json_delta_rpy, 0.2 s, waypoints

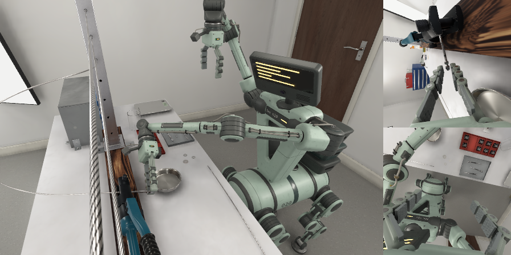R 385 -133 1131, 0 0 -100, 0 -100 0, 116. L 708 104 844, 14 89 -43, 30 -45 -84, 20. Camera 791 662 1410, -32 -79 -52, -93 38 0

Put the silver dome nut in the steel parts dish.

{"right": {"position": {"x": -0.1, "y": 0.4, "z": -0.1}}, "left": {"position": {"x": 0.0, "y": 1.0, "z": -1.5}, "rotation": {"roll": 1.8, "pitch": 0.3, "yaw": 0.3}, "grip": 0.07}}
